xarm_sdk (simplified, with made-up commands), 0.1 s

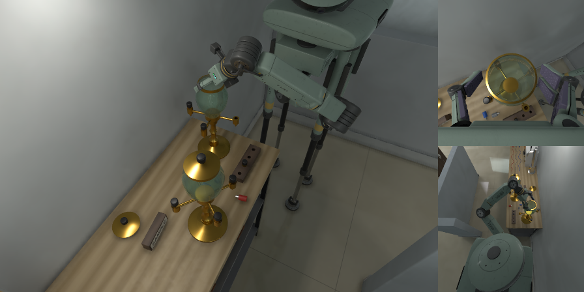R 566 -156 341, -19 -64 -75, -96 27 1, 105. Base. Camera 1170 336 922, -52 -40 -76, -60 80 -1
arm.set_servo_cartesian([565.6, -155.6, 340.9, 179.6, -41.7, -105.6])
arm.set_gripper_position(742)
base.move(0.0, 0.0, 0.0)

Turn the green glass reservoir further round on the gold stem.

arm.set_servo_cartesian([565.6, -155.6, 341.9, 180.1, -42.1, -94.4])
arm.set_gripper_position(579)
base.move(-0.1, 0.0, 0.0)
